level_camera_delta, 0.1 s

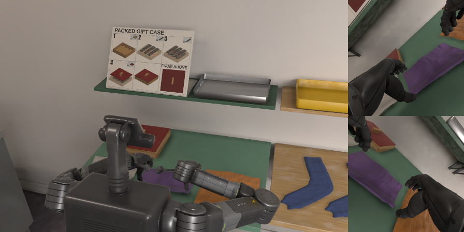R 20 953 1095, 7 97 22, 20 -23 95, 75, tips 15 1 125, 21 92 126, 4 92 126, -12 92 122, -27 90 109. L -171 954 1156, 7 97 22, -40 23 -89, 75, tips 15 -2 125, 21 -92 125, 4 -92 125, -13 -93 122, -28 -92 108. Base. Camera 1788, -2 50 86, 100 5 0

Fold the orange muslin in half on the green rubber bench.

R503500498500500500501i500500500m500500500r500500500l499503498 L503500499500500500499t500500500i500500500m500500500r500500500l500499499 B501458500
